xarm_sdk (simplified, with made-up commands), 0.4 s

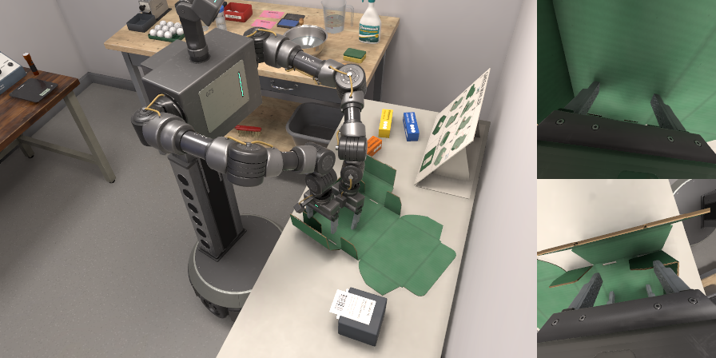R 542 -65 80, -1 0 -100, -99 12 1, 90. L 564 28 17, -3 -24 -97, 99 -12 0, 90. Base. Camera 1085 -848 1292, -48 50 -72, 79 61 -11
right.set_servo_cartesian([541.9, -64.5, 80.1, 179.3, -0.1, -96.9])
right.set_gripper_position(695)
left.set_servo_cartesian([564.5, 28.2, 16.7, 179.9, 13.8, 82.9])
left.set_gripper_position(696)
base.move(0.0, 0.0, 0.0)

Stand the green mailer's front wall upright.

right.set_servo_cartesian([544.0, -64.7, 76.5, 180.1, -0.1, -97.0])
left.set_servo_cartesian([563.3, 25.7, 30.5, 180.0, 13.8, 82.7])
